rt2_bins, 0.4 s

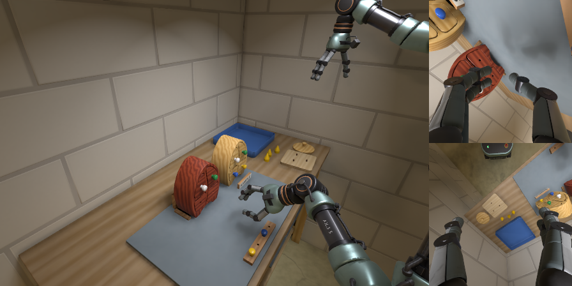R 621 19 1349, 0 0 -100, 0 100 0, 126, tips 0 -75 146, 12 74 147, -12 74 147. L 437 442 973, 60 50 -62, -78 19 -60, 29, tips 0 24 146, 12 -23 146, -12 -23 146. Base. Camera -72 736 1520, 83 -29 -47, -32 -95 1

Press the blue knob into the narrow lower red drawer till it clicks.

0 128 128 128 128 128 128 0 128 128 128 128 128 128 128 128 128 109 117 119 100 175 118 195 128 128 128 128 128 128 128 128 128 128 128 128
